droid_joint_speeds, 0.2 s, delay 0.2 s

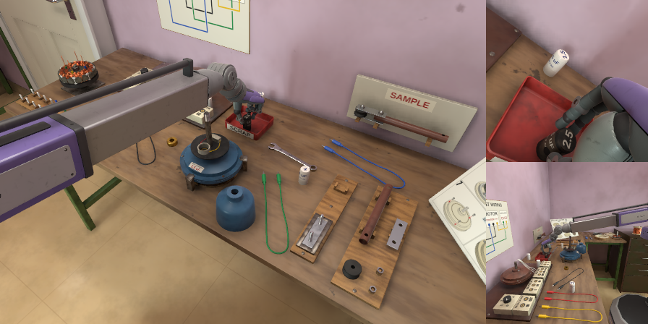R joints 0 79 305 -9 -43 15, 934 0 51, 0 0 -100, 99 -17 0, 27, tips 15 26 122, 24 67 123, 6 68 123, -8 29 65, -17 31 56. Torso joints 700. Camera 220 -477 696, 59 41 -70, 56 -83 -1

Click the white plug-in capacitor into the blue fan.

[-0.12, 0.14, -0.059, -0.18, -0.18, 0.31, 0.50, 0.000, 0.000, 0.000, 0.000, 0.000, 0.000, 0.000, 0.000, 0.000, -0.001, 0.005, 0.016, 0.000, 0.003, 0.010, 0.000]
